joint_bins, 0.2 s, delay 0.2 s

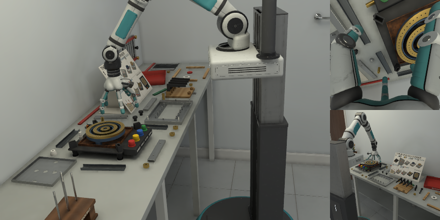R joints -7 43 102 0 35 3, 591 63 144, -1 0 -100, 100 6 -1, 150, tips 0 -83 147, 113 -36 129, 49 67 147, -49 67 147, -113 -37 129. Torso joints 869. Base. Camera 202 1596 735, 11 -92 -37, -99 -8 -8

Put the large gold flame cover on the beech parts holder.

116 139 108 128 137 159 242 128 128 128 128 128 128 128 128 128 128 128 128 128 128 128 128 128 128 128
